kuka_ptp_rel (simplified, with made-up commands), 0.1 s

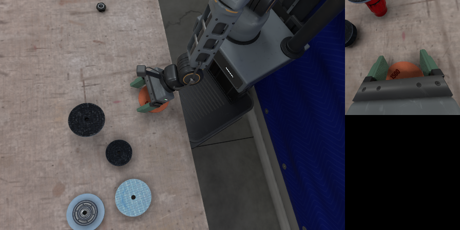R joints -17 30 132 -133 35 -17, 507 56 22, 72 -21 -66, -28 -96 0, 76. Torso joints 539. Camera 686 328 799, -28 -21 -94, -83 54 14

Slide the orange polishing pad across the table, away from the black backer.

PTP_REL {A1 -2.77, A2 -0.59, A3 1.21, A4 4.31, A5 0.95, A6 -0.32}
GRIP(76.0)
